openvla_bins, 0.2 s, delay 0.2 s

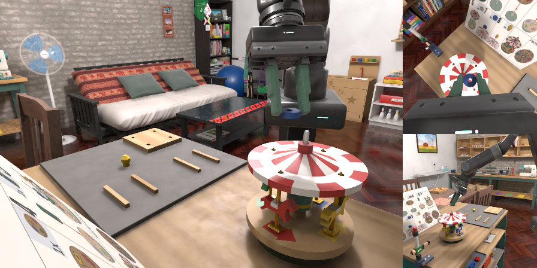R 133 -41 395, 4 98 -17, -100 3 -2, 30. Base. Camera 325, -3 -94 -34

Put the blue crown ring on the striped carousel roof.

133 130 126 128 128 128 57 128 128 128
